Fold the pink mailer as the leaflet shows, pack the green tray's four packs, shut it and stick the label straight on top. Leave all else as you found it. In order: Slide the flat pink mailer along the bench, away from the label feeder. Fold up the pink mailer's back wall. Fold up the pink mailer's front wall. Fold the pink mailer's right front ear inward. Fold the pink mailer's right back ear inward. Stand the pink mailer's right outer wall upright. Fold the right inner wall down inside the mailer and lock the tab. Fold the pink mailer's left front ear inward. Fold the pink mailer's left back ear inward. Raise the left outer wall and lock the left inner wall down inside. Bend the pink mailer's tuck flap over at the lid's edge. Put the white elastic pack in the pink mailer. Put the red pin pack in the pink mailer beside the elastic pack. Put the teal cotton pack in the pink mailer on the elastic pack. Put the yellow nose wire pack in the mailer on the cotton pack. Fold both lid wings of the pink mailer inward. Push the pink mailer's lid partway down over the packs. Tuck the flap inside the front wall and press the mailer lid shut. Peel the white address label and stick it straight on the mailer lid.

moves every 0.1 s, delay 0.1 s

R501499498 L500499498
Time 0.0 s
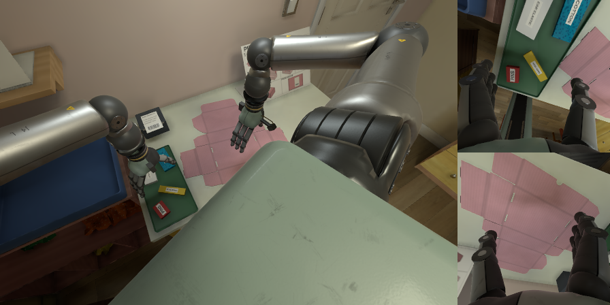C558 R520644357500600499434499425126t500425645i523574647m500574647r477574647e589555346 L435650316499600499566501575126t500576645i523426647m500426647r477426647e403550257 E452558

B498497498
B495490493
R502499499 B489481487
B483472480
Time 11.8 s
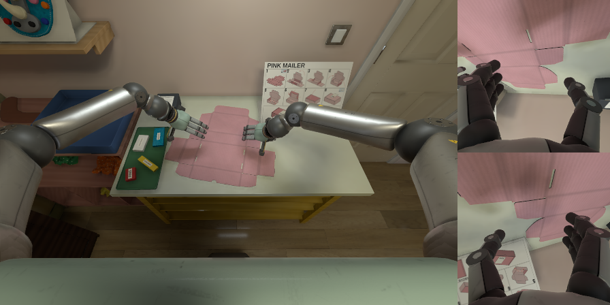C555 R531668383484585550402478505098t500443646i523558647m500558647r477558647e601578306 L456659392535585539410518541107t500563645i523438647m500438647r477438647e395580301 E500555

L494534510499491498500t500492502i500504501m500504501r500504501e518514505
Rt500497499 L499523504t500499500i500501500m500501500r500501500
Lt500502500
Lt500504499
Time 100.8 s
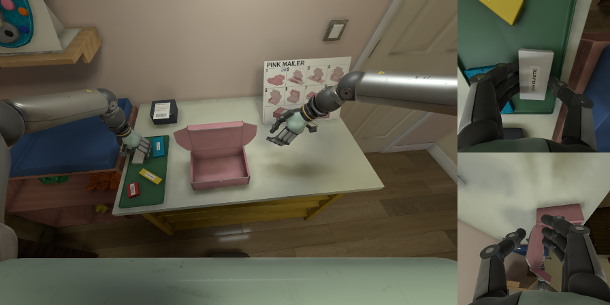C555 R543642365446584508498509400026t500477645i523521647m500521647r477521647e617545299 L396675366500600500400500496046t500532645i523469646m500469646r477469646e390561303 E500555

hold
hold
hold
L501476499
L501454498
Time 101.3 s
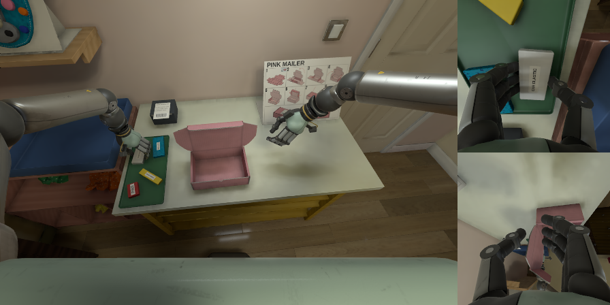C555 R543642365446584508498509400026t500477645i523521647m500521647r477521647e617545299 L396674366500600500400500496046t500532645i523469646m500469646r477469646e389559302 E500555

L503446496500502500500
L507450493500506500500
L513464491500512501500
L518479488500516501500
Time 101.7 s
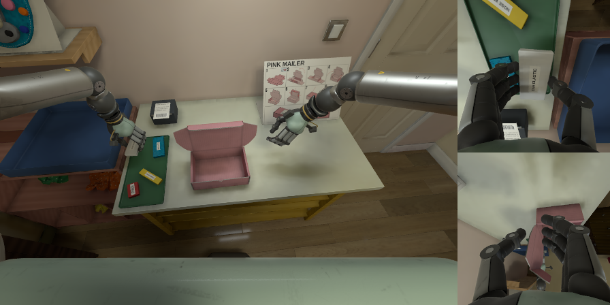C555 R543642365446584508498509400026t500477645i523521647m500521647r477521647e617545299 L398653365500600501400500503046t500532645i523469646m500469646r477469646e383548298 E500555

L523490484500520501500e499488498
L526496482501523501500e499490498
L530498479501527501500
L531499477501529501500
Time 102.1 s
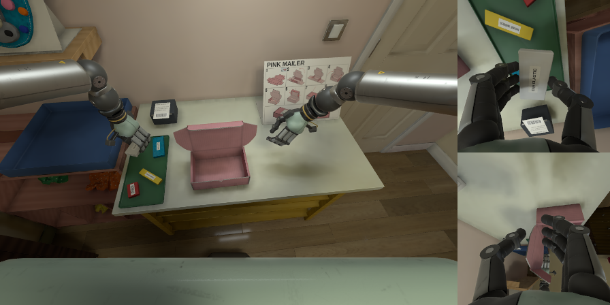C555 R543642365446584508498508400026t500477645i523521647m500521647r477521647e617545299 L408649358499600502406498534046t500532645i523469646m500469646r477469646e381543296 E500555

L533499476501530501500
L533499477501530501500
L534499477501531501500
L534500477501531501500
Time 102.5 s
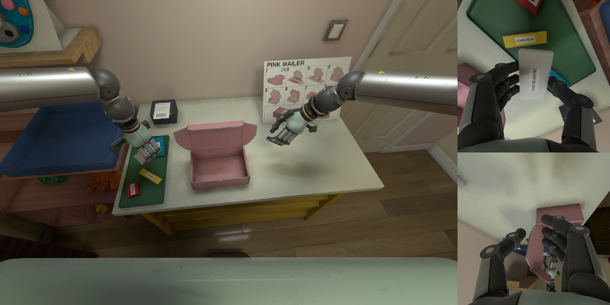C555 R543642366446584508498509400026t500477645i523521647m500521647r477521647e617545299 L423649348498600504432495573046t500532645i523469646m500469646r477469646e382541296 E500555

L535500477501530501500e507503507
L538499478501529501500
L545501481501526501500
L551502487501522501500
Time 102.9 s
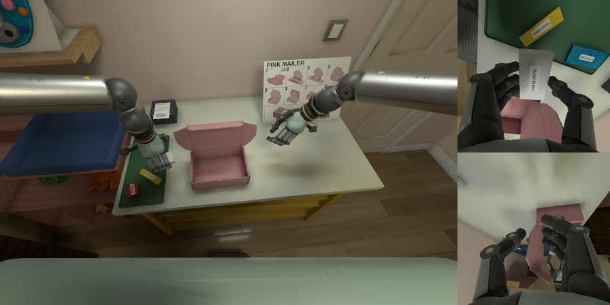C555 R543642366446584508498509400026t500477645i523521647m500521647r477521647e617545299 L439649339499600507471493595046t500532645i523469646m500469646r477469646e387542301 E500555

L552503495500513500500
L553503501500505500500
L552503504500501500500e548502525
L551505506e548505522
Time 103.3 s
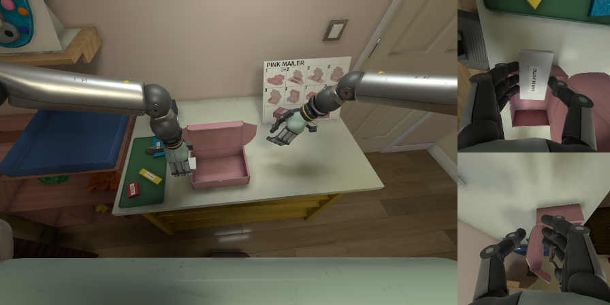C555 R543642366446584508498508400026t500477645i523521647m500521647r477521647e617545299 L462651338499600507487493599046t500532645i523469646m500469646r477469646e405543312 E500555

L544513508e542513517
L535524509e537521513
L518536509e526526509
L504543507t500494499i500503500m500503500e516530504
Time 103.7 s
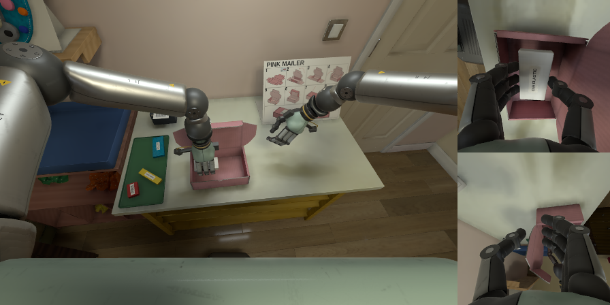C555 R543641365446584508498509400026t500477645i523521647m500521647r477521647e617545299 L480659342499600507487493599046t500532645i523469646m500469646r477469646e421551318 E500555

L498539503t500498500i500501500m500501500r500501500e508526501
L497530500t500501500i500499500m500499500r500499500e506520500
L499514500
L499503499501500500500t500501500i500499500m500499500r500499500
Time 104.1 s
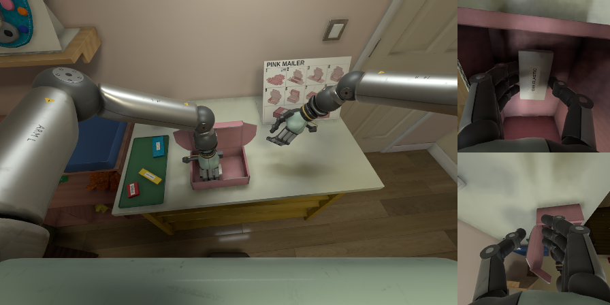C555 R543642365446584508498509400026t500477645i523521647m500521647r477521647e617545299 L480675344499600507487493599048t500534645i523468647m500468646r477468647e424560318 E500555

Li500499500m500499500r500499500
Lt500503500i500497500m500497500r500497500
L499499499t500506500i500495500m500495500r500494500
Lm500495500r500495500
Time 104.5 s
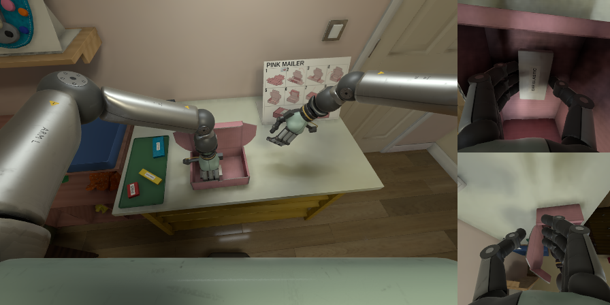C555 R543642365446584508498509400026t500477645i523521647m500521647r477521647e617545299 L480675344499600508487492599052t500535645i523466647m500466646r477466647e424560318 E500555

hold
L498499499t500502500
Li500499500
hold
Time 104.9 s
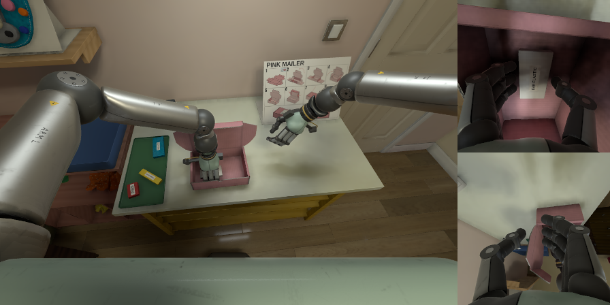C555 R543642365446584508498509400026t500477645i523521647m500521647r477521647e617545299 L480675344499600508487492599060t500540645i523463647m500462646r477462647e424560318 E500555

hold
L500478499
L499456498t500501500i500498500m500498500r500498500
L496448493
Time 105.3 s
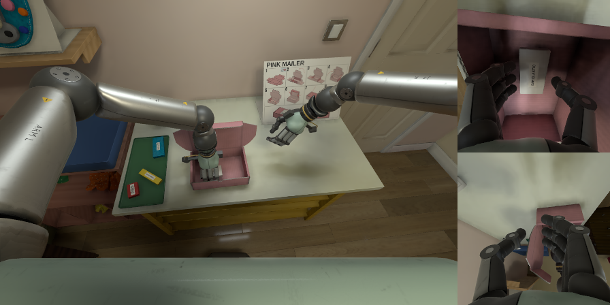C555 R543642365446584508498508400026t500477645i523521647m500521647r477521647e617545299 L480666344499600508487492599061t500540645i523462647m500462646r477462647e421554318 E500555

L489454487
L472470487t500501500e470479490
L455486490t500502500i500499500m500499500r500499500e460486485
L446495492e456491481
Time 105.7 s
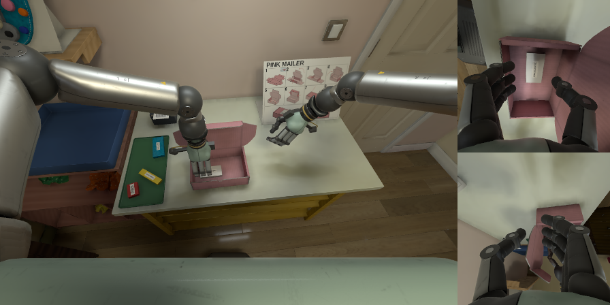C555 R543642365446583508498509400026t500477645i523521647m500521647r477521647e616545299 L468652339499600508487492599063t500541645i523461646m500460646r477461647e407544313 E500555

L445496492500501500500
L445496492500505500500
L447497492499509501500
L453498493499514501500
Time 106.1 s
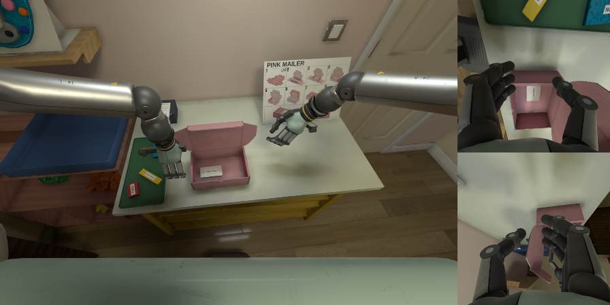C555 R543642366446584508498509400026t500477645i523521647m500521647r477521647e617545299 L445651336500600508494492600064t500542645i523460646m500460646r477460647e388542301 E500555

L464498494499517501500
L470499496499519501500e479504481
L471500497499521501500t500499500e481507482
L469501496499524501500e483505482
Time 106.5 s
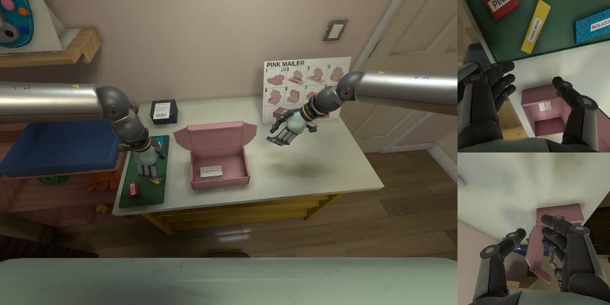C555 R543642366446584508498509400026t500477645i523521647m500521647r477521647e617545299 L432650334501600506519494598064t500542645i523460646m500460646r477460647e379542294 E500555

L466502495499528501500e481508479
L465505495499530502500i500501500m500501500r500501500e485509482
L464507495499531502500i500501500m500500501r500501500e488507484
L465508496498531501500t500496500i500502500m500502500r500502500e488510484
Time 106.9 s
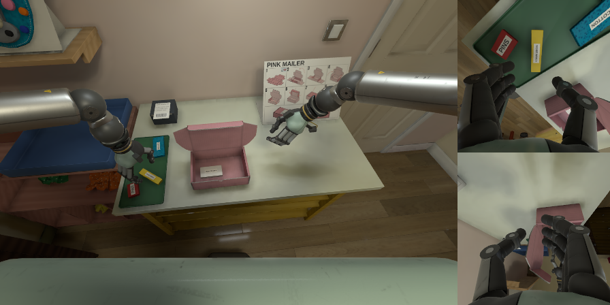C555 R543642366446584508498509400026t500477645i523521647m500521647r477521647e617545299 L415652332501600503563497578064t500541645i523461646m500460646r477461647e370546282 E500555

L464510496498531501500t500499500i500501500r500501500
L465512495499530502500t500497500i500502500r500502500
L468512496499528502500t500501500i500501500r500501500
L481507497499518501500i500500501
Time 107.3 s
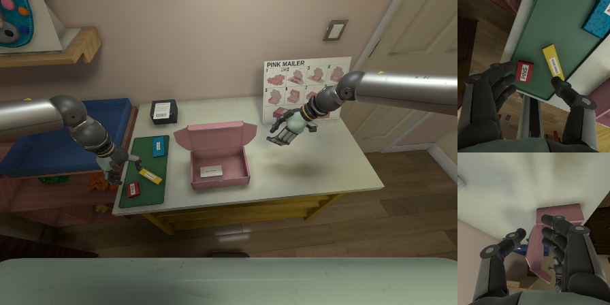C555 R543642366446584508498509400026t500477645i523521647m500521647r477521647e617545299 L400658331500600500590500543060t500539645i523462647m500462646r477462647e366549276 E500555

L493501498t500501500i500499500
hold
hold
L501499499
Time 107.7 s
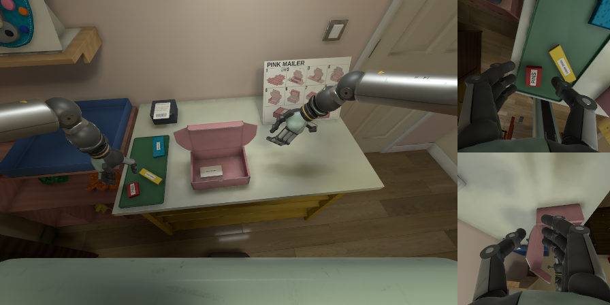C555 R543642366446584508498509400026t500477645i523521647m500521647r477521647e617545299 L398658330500600499593500538061t500540645i523461647m500462646r477462647e365549276 E500555

hold
L501499499
L502499499
hold
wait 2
